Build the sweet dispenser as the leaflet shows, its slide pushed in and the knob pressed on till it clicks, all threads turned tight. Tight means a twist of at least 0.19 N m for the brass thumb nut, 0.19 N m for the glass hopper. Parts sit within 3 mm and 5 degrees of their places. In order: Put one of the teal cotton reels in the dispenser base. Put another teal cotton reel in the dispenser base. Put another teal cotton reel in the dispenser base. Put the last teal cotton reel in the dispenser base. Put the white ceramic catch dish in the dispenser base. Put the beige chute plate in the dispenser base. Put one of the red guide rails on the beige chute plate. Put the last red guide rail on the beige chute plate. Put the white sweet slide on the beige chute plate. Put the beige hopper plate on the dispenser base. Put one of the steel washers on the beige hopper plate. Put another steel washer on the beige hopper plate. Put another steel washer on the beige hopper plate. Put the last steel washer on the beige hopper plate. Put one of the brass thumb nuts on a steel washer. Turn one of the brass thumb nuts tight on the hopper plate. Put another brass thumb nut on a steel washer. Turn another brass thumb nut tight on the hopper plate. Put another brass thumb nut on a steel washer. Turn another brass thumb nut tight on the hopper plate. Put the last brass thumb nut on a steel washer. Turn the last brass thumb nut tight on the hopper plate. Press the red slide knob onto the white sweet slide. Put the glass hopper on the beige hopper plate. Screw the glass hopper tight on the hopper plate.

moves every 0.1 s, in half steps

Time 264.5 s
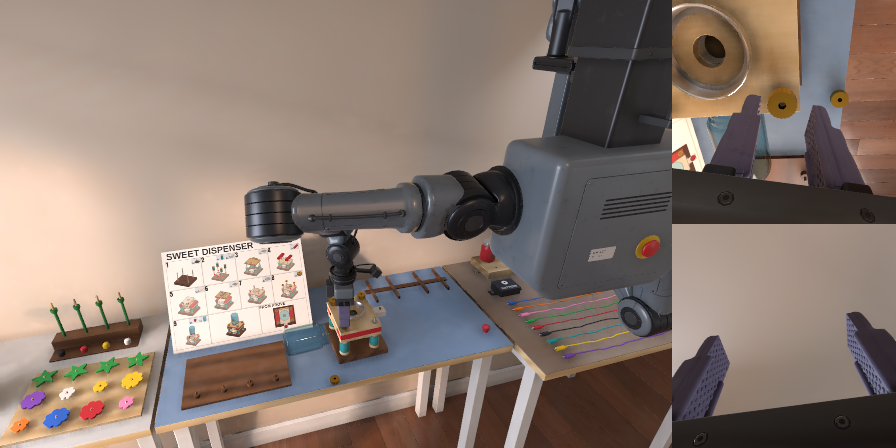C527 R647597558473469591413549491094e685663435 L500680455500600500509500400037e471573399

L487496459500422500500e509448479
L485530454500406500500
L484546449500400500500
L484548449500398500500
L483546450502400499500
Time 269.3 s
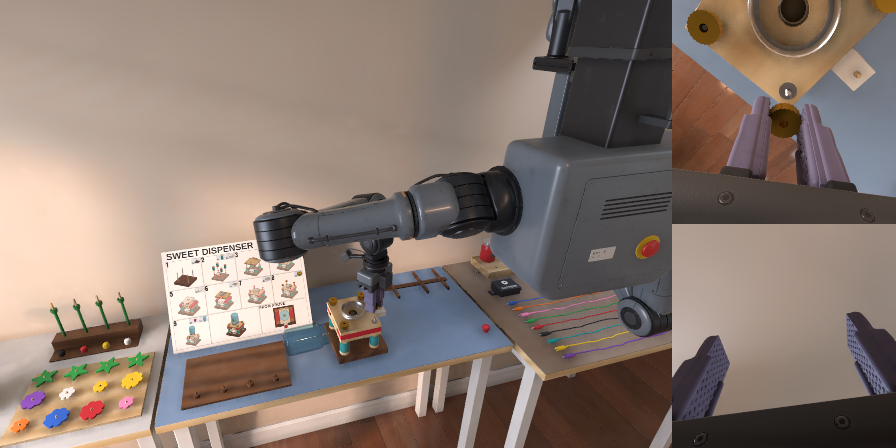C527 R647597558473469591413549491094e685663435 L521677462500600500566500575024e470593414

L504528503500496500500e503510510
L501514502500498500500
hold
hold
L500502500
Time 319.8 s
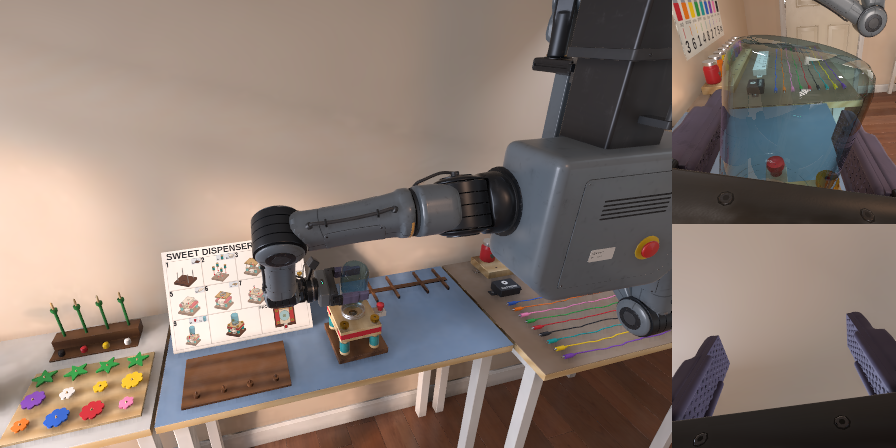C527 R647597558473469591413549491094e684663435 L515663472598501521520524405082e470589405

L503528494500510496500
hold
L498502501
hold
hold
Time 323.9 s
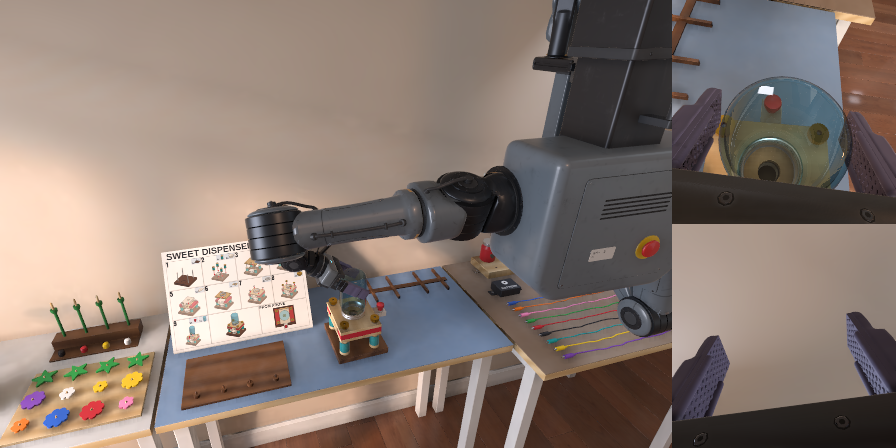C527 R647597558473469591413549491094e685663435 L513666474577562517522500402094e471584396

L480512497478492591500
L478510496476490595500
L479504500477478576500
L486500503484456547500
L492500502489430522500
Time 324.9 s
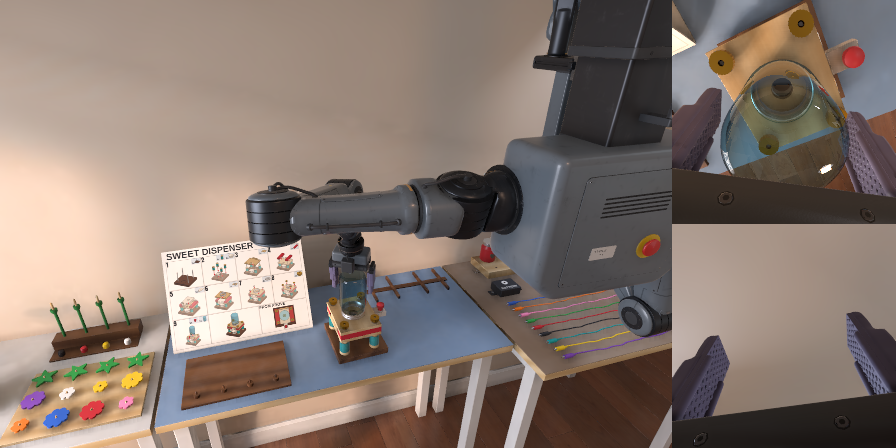C527 R647597558473469591413549491094e685662435 L507667474503599511597500478094e470579406

L497500499496396500500
L497500499498398501500
L498500496497398499500
L499500498497396499500
L499500498499396498500
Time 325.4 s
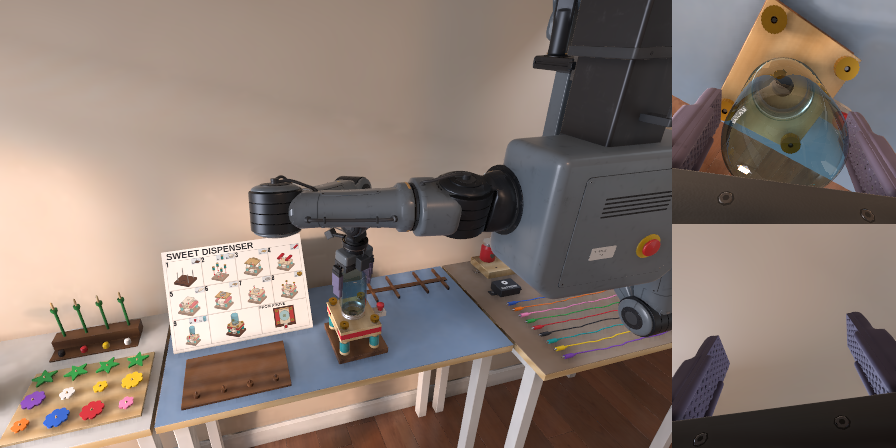C527 R647597558473469591413549491094e685662435 L506667473494600506573500569094e469578413

L499500498498398496500
Re500502500 L499500498498398496500e501490522
L502500499499396498500
L500500500501396497500
L501502497500398496500
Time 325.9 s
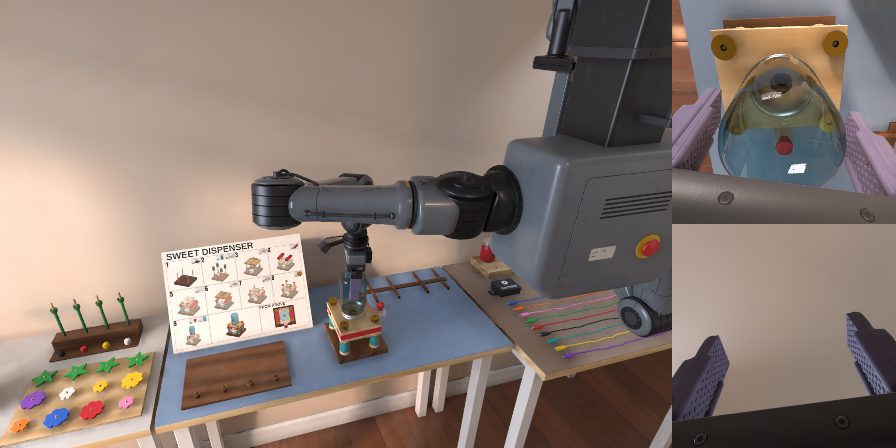C527 R647597558473469591413549491094e685663435 L506667473494600500483499599094e469577418

L501500497501398497500
L501498502502398499500
L502500499501398497500
L502500499501398497500e500498491
L502500499502398499500
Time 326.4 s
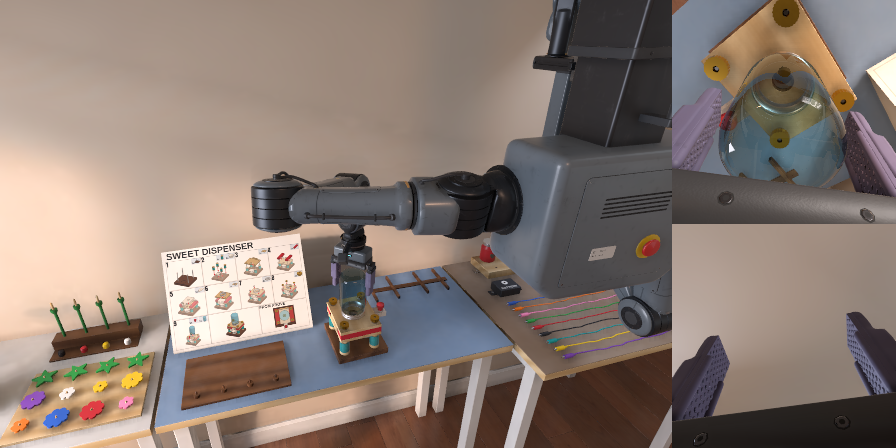C527 R647597558473469591413549491094e685662435 L507667473499600497409500541094e469578417

L501500502504396500500
L501500502504398500500
L500500500502400499500
L500500500502412499500
L500500500503434501500
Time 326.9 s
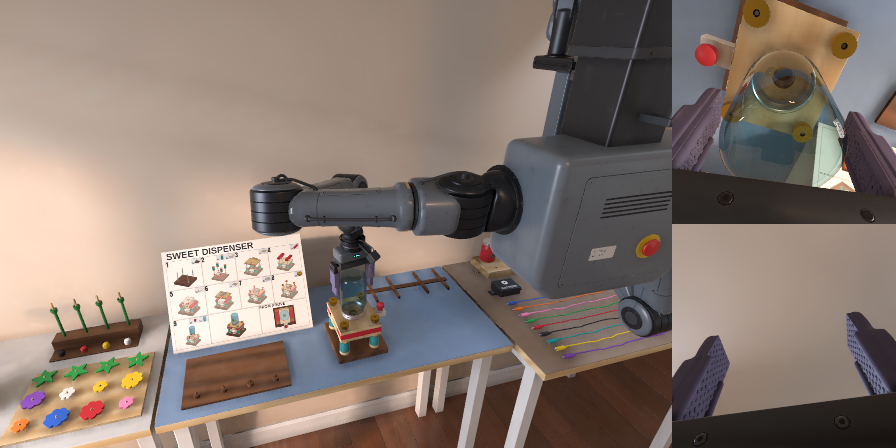C527 R647597558473469591413549491094e685662435 L507667473500600500413500451094e469579414

L500500500501458502500
L500500500500482500500
hold
hold
L500500500500496500500
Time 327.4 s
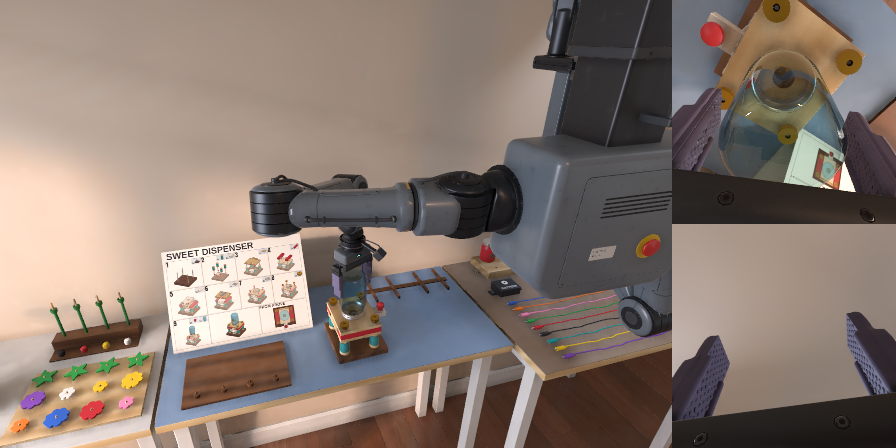C527 R647597558473469591413549491094e685662435 L507667473500600500424500436094e469579414

L501498502500492500466
L501498502500494500500
L500500500
hold
hold
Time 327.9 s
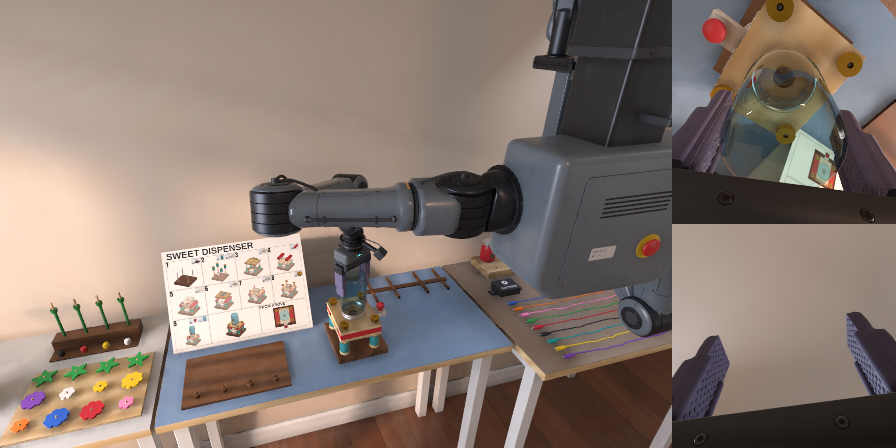C527 R647597558473469591413549491094e685662435 L507667473500600500426500432079e469579414

hold
L500500500500508500500
Re500502500 L500500500500546500500e501492502
L500500500500588500500
L500502500500606500500
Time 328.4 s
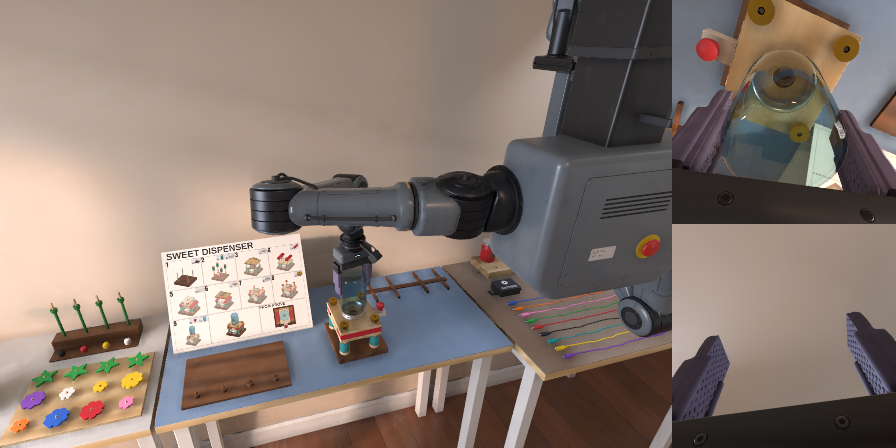C527 R647597558473470591413549491094e685663435 L507667473500600500408500462079e469578414

L500502500500608500500
L500502500500608500500
L500502500500610500500
L500502500500610500500
Re500502500 L500502500500608500500e501494502
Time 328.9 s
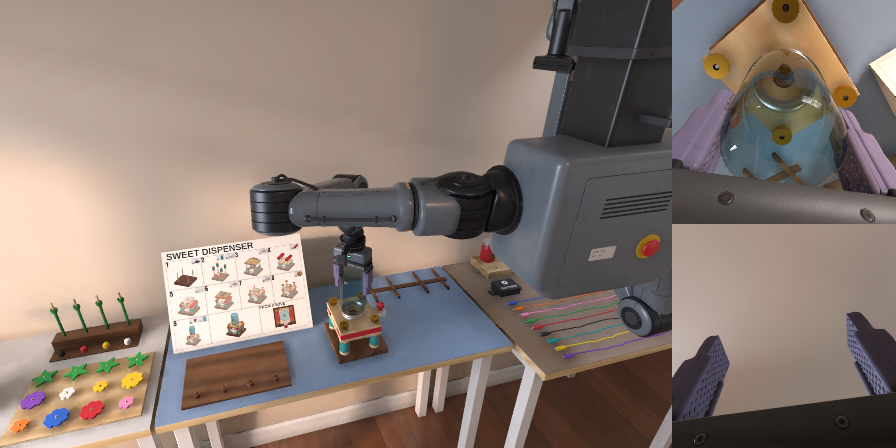C527 R647597558473469591413549491094e685663435 L507668473500600500420500560079e469579415

L500502500500608500500
L500502500500610500500
L500502500500610500500
L500502500500610500500
L500504500500610500500
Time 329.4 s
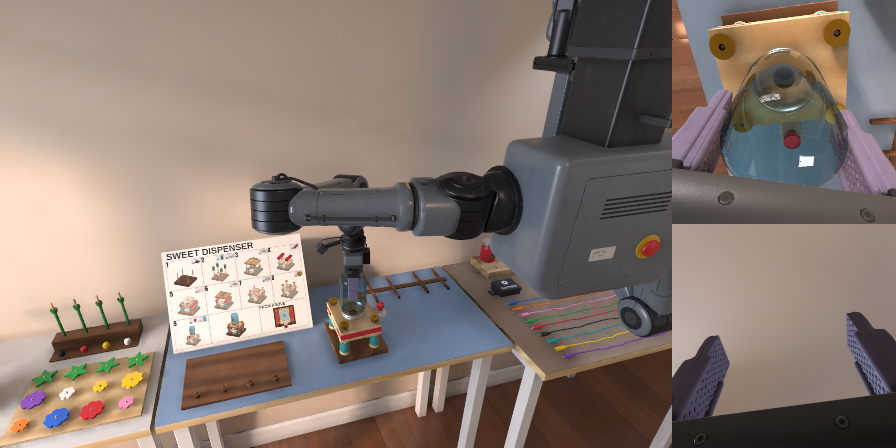C527 R647597558473469591413549491094e684663435 L507668473500600500512500599079e469578415

L500504500500608500500
Re500502500 L500504500500608500500e500494500
L498504501500610500500
L498504501500610500500
L500504500500608500500
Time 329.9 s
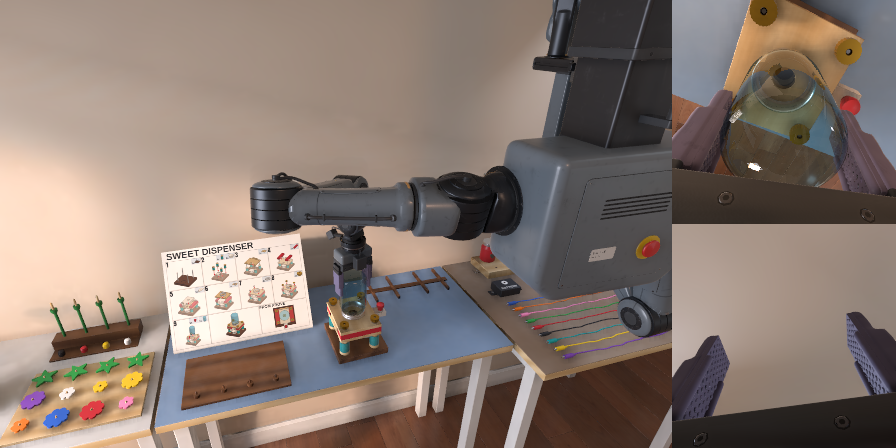C527 R647597558473470591413549491094e684663435 L507668473500600500592500540079e469578415

L500504500500608500500
L500504500500610500500
L500504500500610500500e503498501
L500504500500610500500
L501504502500608500500
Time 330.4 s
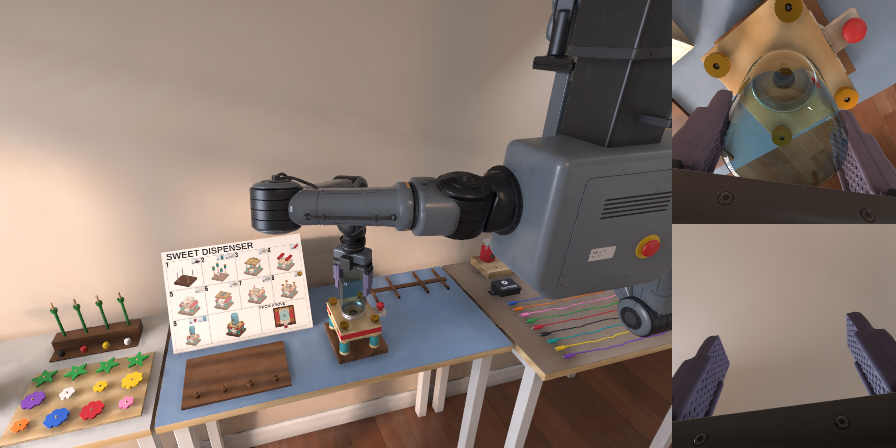C527 R647597558473469591413549491094e684663435 L507668473500600500581500441079e469578415

L501506502500608500500
Re500502500 L500506500500610500500e499496503
L500506500500604500500
L500506500500580500500
L500504500500554500500
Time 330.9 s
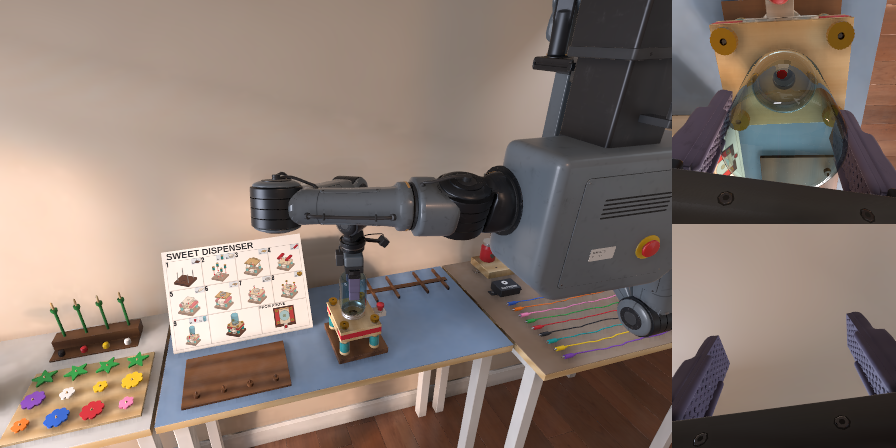C527 R647597558473469591413549491094e684663435 L507669473500600500500500400079e469578415

L500504500500536500500
L500504500500526500500
L500504500500518500500
L500504500500514500500
L500504500500510500500
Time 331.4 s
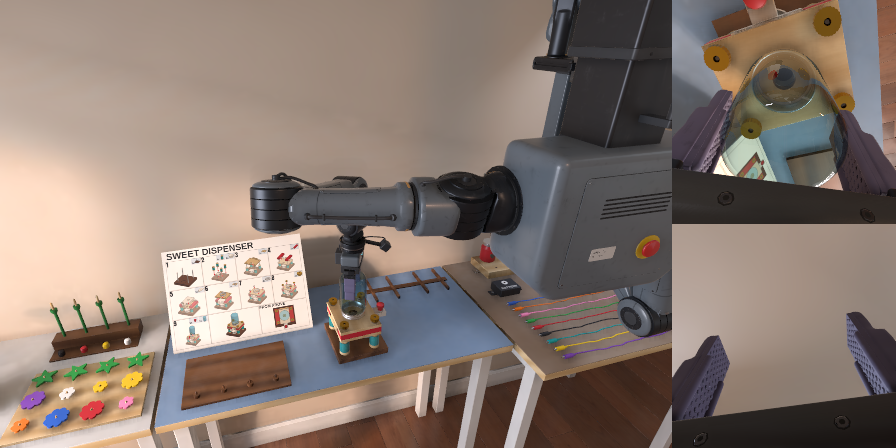C527 R647597558473469591413549491094e684663435 L507669473500600500480500402079e469578415

L500504500500512500500
hold
hold
L503504501
L500500500500500500500
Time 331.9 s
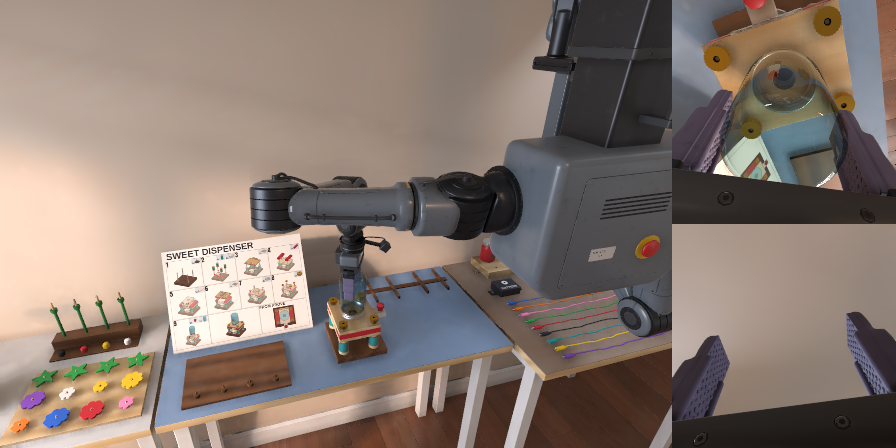C527 R647597558473469591413549491094e684663435 L506669473500600500477500403079e469578415

hold
hold
hold
L500500500500500500515
hold
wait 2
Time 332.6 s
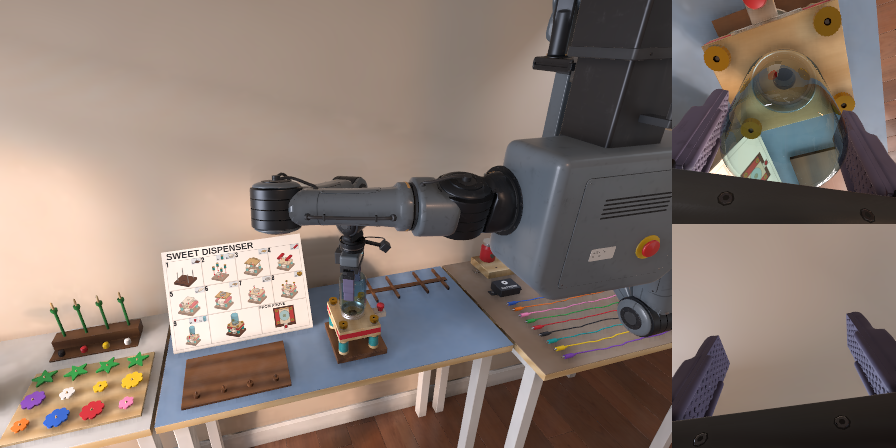C527 R647597558473469591413549491094e684663435 L506669473500600500477500403091e469578415

hold
hold
L500496500
L502476499500504500500
L502458499500506500500
L500454500
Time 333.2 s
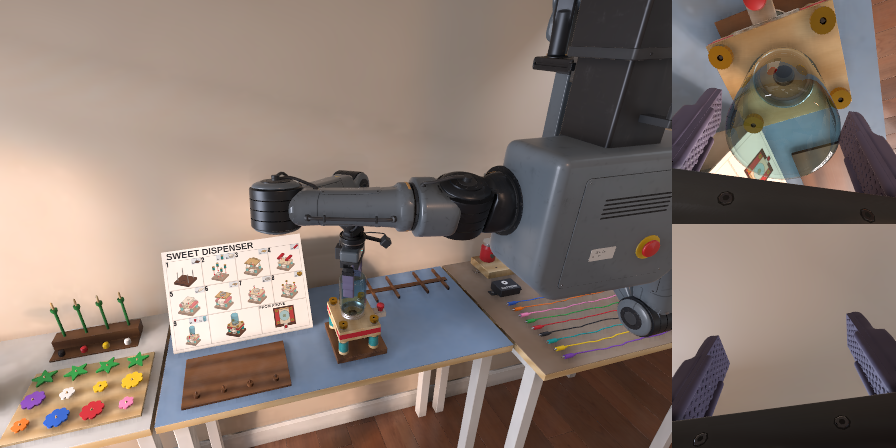C527 R647597558473469591413549491094e684663435 L507664473500600500474500403094e469577413

L500458500
L501462502e501478497
L501462502e502466499
L500458500e504458498
L499454498e504460495
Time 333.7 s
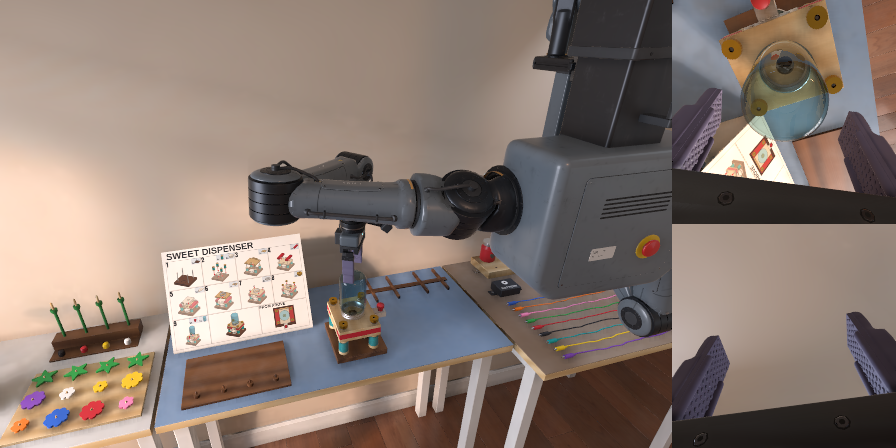C527 R647597558473470591413549490094e685663435 L507653473500600500474500403094e470570412

L498466501e503470496
L500486500e502486499
hold
hold
hold
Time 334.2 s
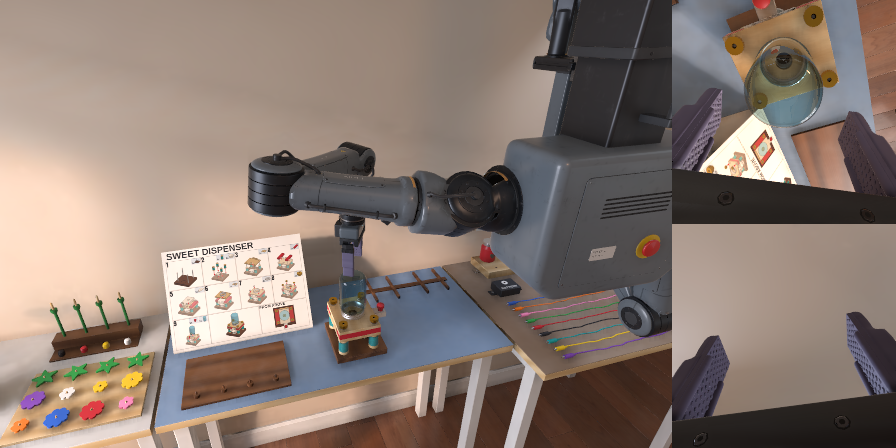C527 R647597558473470591413549491094e684663435 L507648473500600500474500403094e470566412

hold
hold
hold
hold
hold
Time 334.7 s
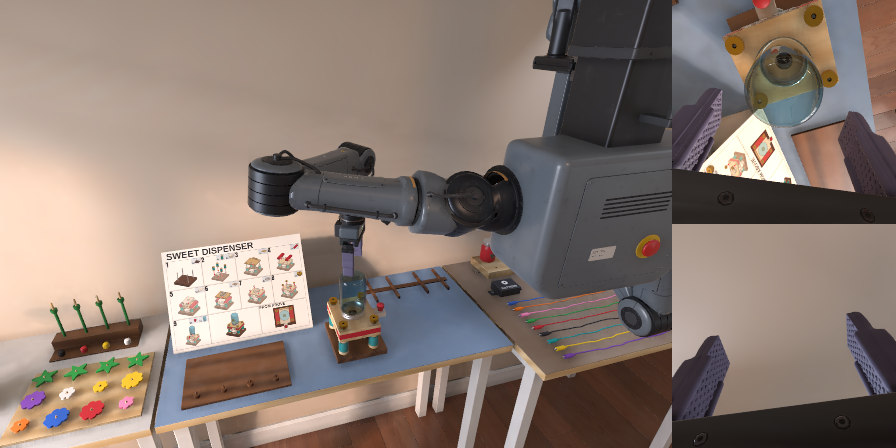C527 R647597558473469591413549491094e684663435 L507648473500600500474500403094e470566412

hold
hold
hold
hold
hold
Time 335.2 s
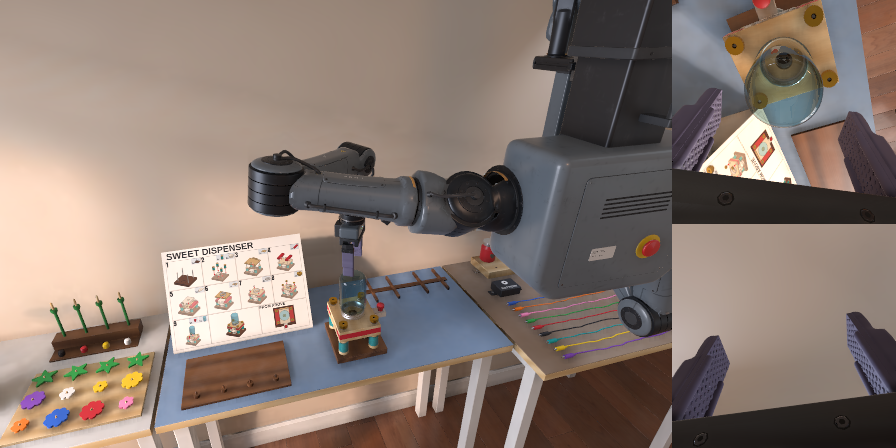C527 R647597558473469591413549491094e684663435 L507648473500600500474500403094e470566412

done
